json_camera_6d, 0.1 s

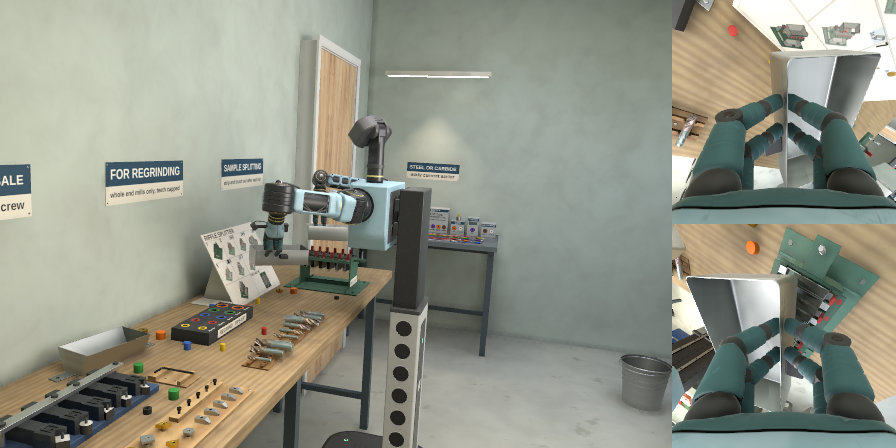R -72 8 2502, 0 97 -23, -15 23 96, 0, tips 19 -6 130, 19 6 130, -19 6 130, -19 -7 131. L -242 107 2102, -18 87 46, -30 -49 82, 0, tips 19 6 130, 19 -7 130, -19 -6 130, -19 7 130. Base. Camera 623, 5 -99 -14
{"right": {"position": [-0.072, 0.008, 2.502], "rotation": [-0.988, -0.031, -0.149, -0.152, 0.225, 0.962], "gripper": 0.000, "thumb": [0.019, -0.006, 0.130], "index": [0.019, 0.006, 0.130], "middle": [-0.019, 0.006, 0.130], "ring": [-0.019, -0.007, 0.131]}, "left": {"position": [-0.242, 0.107, 2.102], "rotation": [-0.936, -0.007, -0.353, -0.304, -0.492, 0.816], "gripper": 0.000, "thumb": [0.019, 0.006, 0.130], "index": [0.019, -0.007, 0.130], "middle": [-0.019, -0.006, 0.130], "ring": [-0.019, 0.007, 0.130]}, "base": [0.000, 0.000, 0.000]}

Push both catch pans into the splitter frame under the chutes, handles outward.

{"right": {"position": [-0.044, -0.009, 2.566], "rotation": [-0.999, -0.044, 0.008, -0.003, 0.228, 0.974], "gripper": 0.000, "thumb": [0.019, 0.018, 0.115], "index": [0.019, -0.027, 0.106], "middle": [-0.019, -0.029, 0.105], "ring": [-0.019, 0.027, 0.104]}, "left": {"position": [-0.206, 0.099, 2.159], "rotation": [-0.986, -0.022, -0.167, -0.134, -0.499, 0.856], "gripper": 0.000, "thumb": [0.019, -0.018, 0.115], "index": [0.019, 0.025, 0.108], "middle": [-0.019, 0.025, 0.106], "ring": [-0.019, -0.026, 0.105]}, "base": [0.000, 0.000, 0.000]}
